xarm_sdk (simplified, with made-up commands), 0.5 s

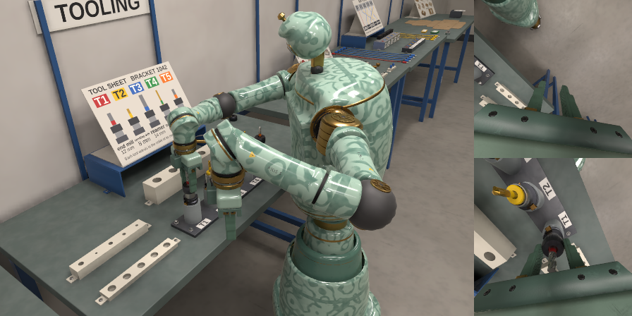R 490 110 964, 1 0 -100, -53 85 -1, 41. L 368 457 1064, 0 0 -100, 0 100 0, 30. Base. Camera 367 1116 1602, -2 -88 -48, -100 5 -4
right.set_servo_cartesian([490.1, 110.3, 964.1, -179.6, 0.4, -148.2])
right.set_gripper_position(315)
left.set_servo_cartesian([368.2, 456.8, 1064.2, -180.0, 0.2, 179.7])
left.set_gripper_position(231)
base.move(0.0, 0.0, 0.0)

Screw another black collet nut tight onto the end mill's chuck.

right.set_servo_cartesian([490.6, 110.6, 964.5, -179.6, 0.4, -150.1])
right.set_gripper_position(399)
left.set_servo_cartesian([368.2, 456.5, 1064.3, -180.0, 0.2, 179.7])
base.move(0.0, -0.1, 0.0)
